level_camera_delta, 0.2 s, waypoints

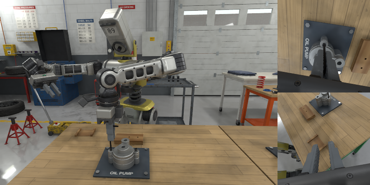R -407 191 714, 67 64 -36, -47 0 -88, 21. L -101 288 484, 1 100 0, 14 0 99, 5. Base. Camera 404, 0 26 97, 100 1 0

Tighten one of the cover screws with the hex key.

R500500500 L498500499500554501495
